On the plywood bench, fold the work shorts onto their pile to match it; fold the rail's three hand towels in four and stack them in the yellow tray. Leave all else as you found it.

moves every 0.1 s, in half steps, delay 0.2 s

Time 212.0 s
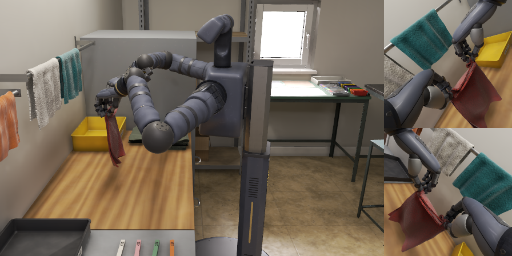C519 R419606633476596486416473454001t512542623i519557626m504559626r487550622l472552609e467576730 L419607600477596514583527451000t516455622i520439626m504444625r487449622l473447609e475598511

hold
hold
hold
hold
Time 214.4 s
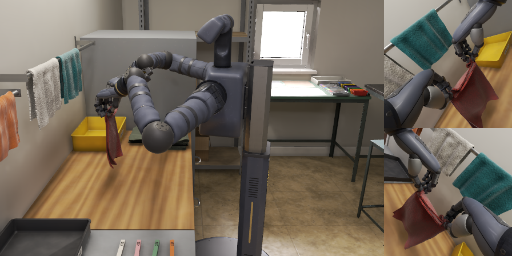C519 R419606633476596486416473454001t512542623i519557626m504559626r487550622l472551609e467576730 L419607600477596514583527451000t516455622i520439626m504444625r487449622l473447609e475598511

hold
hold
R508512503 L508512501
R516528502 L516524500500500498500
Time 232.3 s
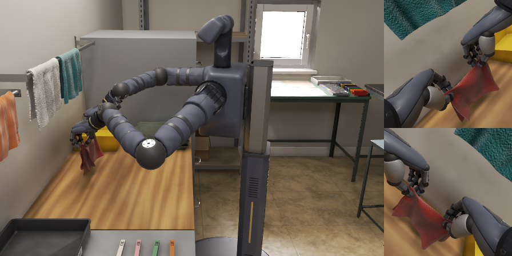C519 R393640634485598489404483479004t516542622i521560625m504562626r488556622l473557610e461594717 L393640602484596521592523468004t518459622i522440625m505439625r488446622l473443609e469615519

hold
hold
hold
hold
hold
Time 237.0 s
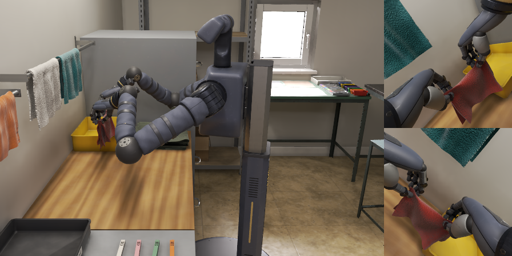C519 R402629677485598490403484483004t516542622i521560625m504562626r488556622l473557610e481631733 L402629646472594522587534465004t519458622i522440625m505439625r488446622l473443609e446626553

R519500567500504498500 L519500567499502504500
R521502570 L521502570499502504500
R520502572500504500500 L522502570499502504500
R522504572500504500500 L522504570499502504500
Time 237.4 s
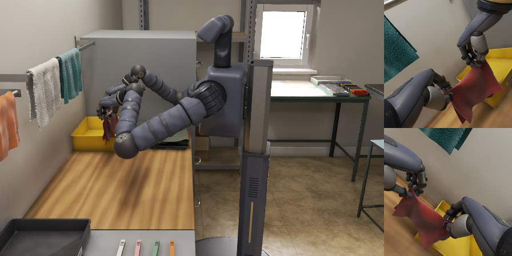C519 R406629693486599490402485486004t516542622i521560625m504562626r488556622l473557610e490631744 L407629662469593522586537464004t518458622i521439626m504439625r488446622l473443609e442627570

R521504566 L521504566
R502498502500500500500 L498498486500500500500
hold
hold
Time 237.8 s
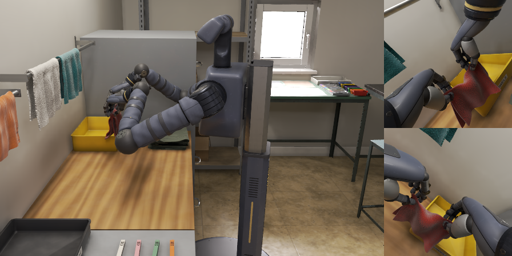C519 R408630699486599490402485486004t516542622i521560625m504562626r488556622l473557610e492631746 L411630675468592522584538463004t518458622i521439626m504439625r488446622l473443609e441628579

hold
L501498504
hold
hold
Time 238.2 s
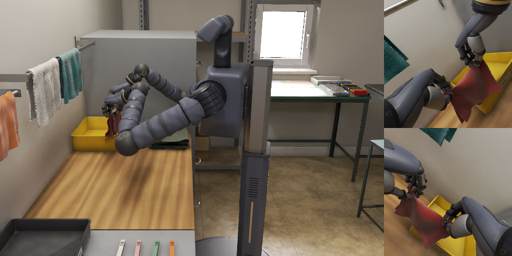C519 R408629699486599491402485486004t516542622i521560625m504562626r488556622l473557610e492631747 L409630669468592522585538463004t518458622i521439626m504439625r488446622l473443609e442629576

L500500500
hold
hold
hold
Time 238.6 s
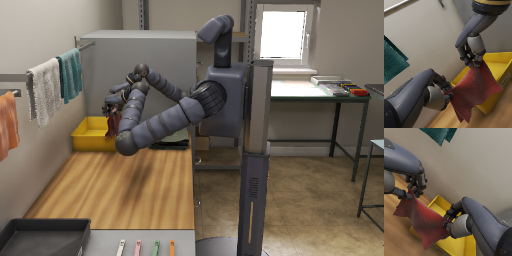C519 R408630699486599491402485486004t516542622i521560625m504562626r488556622l473557610e492631747 L409630669468592522585538463004t518458622i521439626m504439625r488446622l473443609e442628576

hold
hold
hold
hold
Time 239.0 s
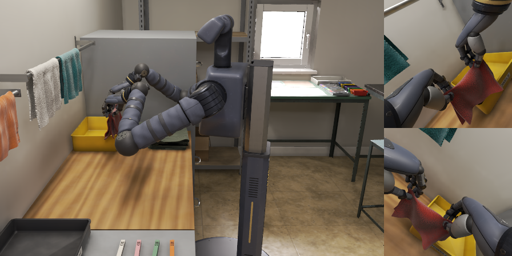C519 R408629699486599491402485486004t516542622i521560625m504562626r488556622l473557610e492631747 L409630669468592522585538463004t518458622i521439626m504439625r488446622l473443609e442628576

hold
hold
Re497518481
R500498500e491538460
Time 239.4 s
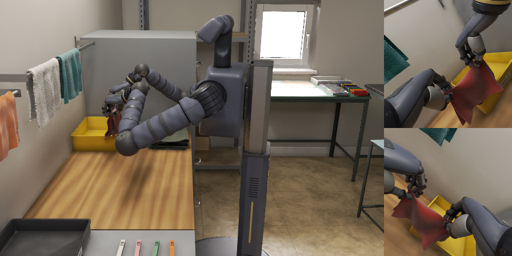C519 R408629699486599491402485486004t516542622i521560625m504562626r488556622l473557610e492631747 L409630669468592522585538463004t518458622i521439626m504439625r488446622l473443609e442629576

R500500498e487548446
Re488546440
Re487542436
Re490532444
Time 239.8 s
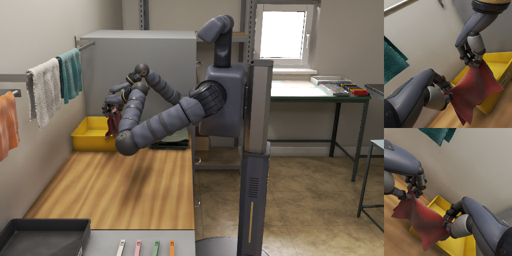C519 R408629700486599490402485486004t516542622i521560625m504562626r488556622l473557610e490639736 L409630669468592521585538463004t518458622i521439626m504439625r488446622l473443609e442628576

R500502500500500500500
hold
hold
hold
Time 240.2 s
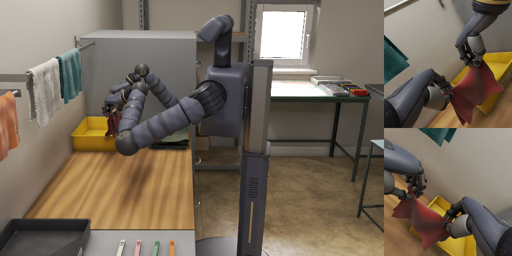C519 R408630699486598490402485486004t516542622i521560625m504562626r488556622l473557610e489643729 L409630669468592522585538463004t518458622i521439626m504439625r488446622l473443609e442628575

hold
hold
B492500501
B477500501
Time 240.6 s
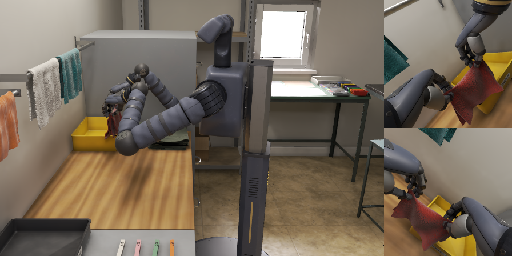C519 R408630700486599490402485486004t516542622i521560625m504562626r488556622l473557610e489643729 L409630669468592522585538463004t518458622i521439626m504439625r488446622l473443609e442628575

R506496499 L506496499500500500500 B461500501
B453500502
B452500503
B460500502
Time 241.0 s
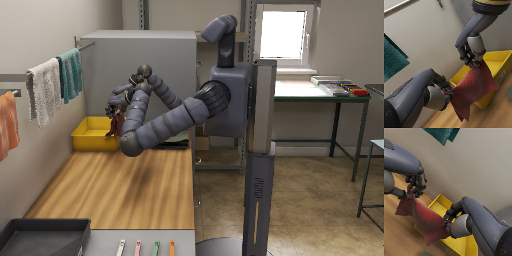C519 R417630697487599490402485486004t516542622i521560625m504562626r488556622l473557610e502643726 L418631667469593521585537463004t518458622i521439626m504439625r488446622l473443609e455628572

B476500502
hold
hold
hold
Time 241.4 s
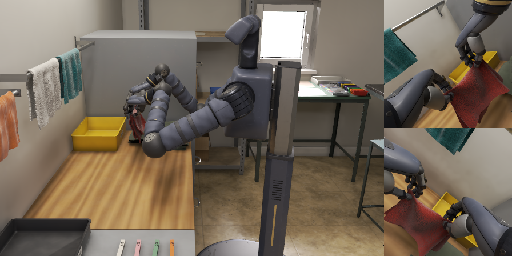C519 R433629693485598490402484486004t516542622i521560625m504562626r488556622l473557610e513643723 L435629662467592521585538464004t518458622i521439626m504439625r488446622l473443609e467628569

hold
hold
hold
hold
